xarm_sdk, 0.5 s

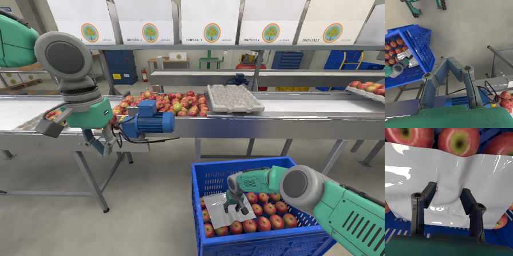R 588 -204 620, 0 0 -100, -11 99 0, 46. L 425 219 1146, 0 0 -100, 1 100 0, 0. Base. Head 0 31. Camera 134 1 1391, 86 0 -52, 0 -100 0
right.set_servo_cartesian([587.9, -204.3, 619.5, -179.8, -0.1, -174.0])
right.set_gripper_position(338)
left.set_servo_cartesian([424.8, 219.2, 1145.7, -179.8, 0.0, 179.6])
left.set_gripper_position(0)
base.move(0.0, 0.0, 0.0)
head.move(0.1, 30.9)

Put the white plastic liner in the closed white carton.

right.set_servo_cartesian([586.7, -204.7, 617.9, -180.1, -0.1, -174.0])
right.set_gripper_position(208)
left.set_servo_cartesian([424.8, 219.3, 1145.6, -179.9, 0.0, 179.6])
base.move(0.1, 0.0, 0.0)
